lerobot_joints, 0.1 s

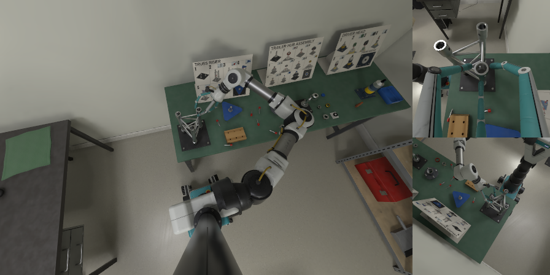R joints 79 62 -75 96 -61 73 -117, 520 -135 1054, 1 65 -76, 83 -43 -36, 49, tips 0 -31 199, 28 15 199, -27 15 199. Torso joints 368. Base. Camera 55 -27 1867, 34 -11 -93, -31 -95 0
{"j1.pos": 78.6, "j2.pos": 62.1, "j3.pos": -74.7, "j4.pos": 96.1, "j5.pos": -61.4, "j6.pos": 72.6, "j7.pos": -116.8, "grip.pos": 28, "thumb_x.pos": 0.0, "thumb_y.pos": -31.4, "thumb_z.pos": 198.7, "index_x.pos": 27.6, "index_y.pos": 14.9, "index_z.pos": 198.9, "middle_x.pos": -26.6, "middle_y.pos": 14.8, "middle_z.pos": 198.8, "t1.pos": 367.7, "forward.pos": 0.0, "left.pos": 0.0, "turn_left.pos": 0.0}

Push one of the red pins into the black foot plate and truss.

{"j1.pos": 78.6, "j2.pos": 62.2, "j3.pos": -74.6, "j4.pos": 96.1, "j5.pos": -61.4, "j6.pos": 72.7, "j7.pos": -116.9, "grip.pos": 32, "thumb_x.pos": 0.0, "thumb_y.pos": -33.6, "thumb_z.pos": 199.1, "index_x.pos": 29.6, "index_y.pos": 16.7, "index_z.pos": 199.9, "middle_x.pos": -29.5, "middle_y.pos": 16.9, "middle_z.pos": 199.2, "t1.pos": 367.7, "forward.pos": 0.0, "left.pos": 0.1, "turn_left.pos": 0.0}
